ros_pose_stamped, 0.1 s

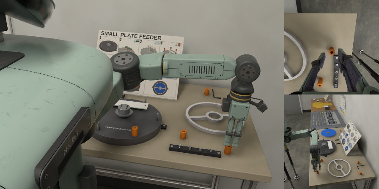R 558 -487 69, 0 0 -100, -100 1 0, 37. Base. Camera -221 -300 589, 88 13 -45, 17 -98 4
pose: {position: {x: 0.5577, y: -0.4868, z: 0.0688}, orientation: {x: -0.704, y: 0.710, z: 0.002, w: 0.001}}
gripper: {position: 0.0371}
base: {forward: 0.0000, left: 0.0000, turn_left: 0.000}

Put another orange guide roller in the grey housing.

pose: {position: {x: 0.5581, y: -0.4859, z: 0.0678}, orientation: {x: -0.704, y: 0.710, z: 0.000, w: 0.000}}
base: {forward: 0.0002, left: 0.0000, turn_left: 0.000}
